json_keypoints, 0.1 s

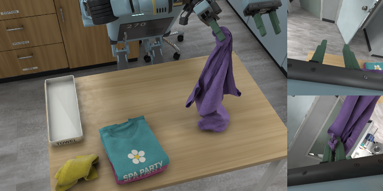R 599 124 1195, 88 26 -40, -48 57 -67, 5. L 637 266 1225, 91 -2 -42, -1 -100 0, 40. Base. Camera 1325 -328 1828, -64 17 -75, 24 97 1
{"right": {"points": [493.5, 92.4, 1243.7, 604.6, 116.6, 1203.7, 592.9, 130.8, 1187.2]}, "left": {"points": [528.3, 268.3, 1275.8, 636.7, 236.6, 1225.3, 637.6, 296.4, 1225.1]}, "base": [0.0, 0.0, 0.000]}

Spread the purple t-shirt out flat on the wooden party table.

{"right": {"points": [493.7, 91.7, 1245.1, 605.2, 115.8, 1205.6, 592.9, 130.6, 1188.4]}, "left": {"points": [525.7, 269.9, 1275.7, 633.9, 234.7, 1225.2, 634.9, 301.5, 1224.9]}, "base": [-0.1, -0.2, 0.000]}
